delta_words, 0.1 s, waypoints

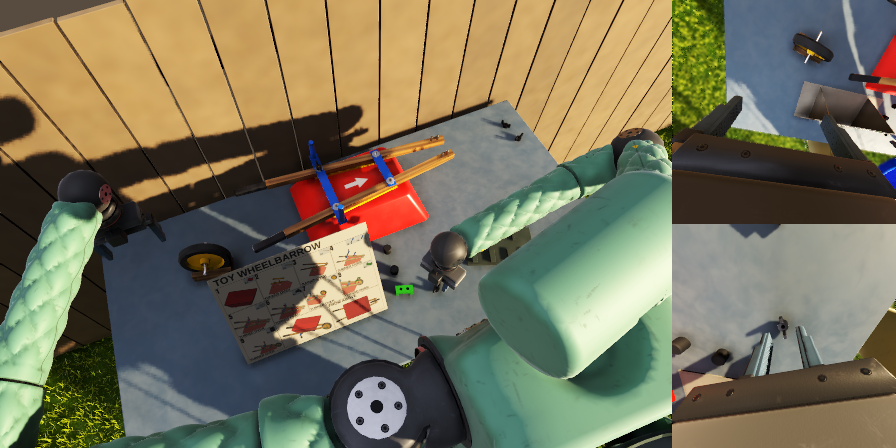R 196 1249 516, 0 100 0, 74 0 -67, 34. L -519 899 483, 0 100 0, 94 0 35, 110. Base. Camera 1303, -7 87 50, 100 8 0

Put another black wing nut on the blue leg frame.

R left 2 down 22 away 1 L right 0 tipaway 0 B500500500
